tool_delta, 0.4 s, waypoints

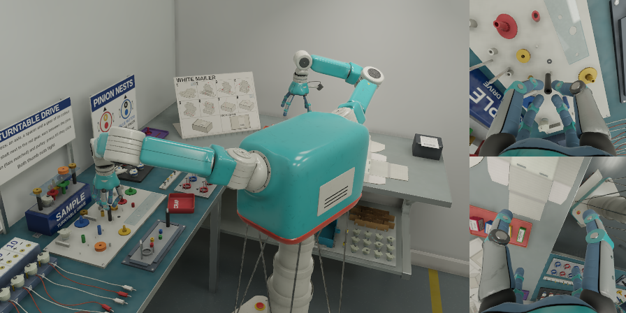R 292 682 1756, -2 100 0, -71 -1 -70, 126, tips 0 -73 123, 72 0 123, 0 72 123, -72 0 123. L -391 857 1255, 0 100 0, 100 0 0, 22, tips 0 17 123, 18 0 123, 0 -18 123, -18 0 123. Base. Camera 925, 2 46 89, 100 -5 0

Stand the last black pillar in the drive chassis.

R500500500 L500501511500500500485t500493499i492500498m500508498r508500498 B500500500
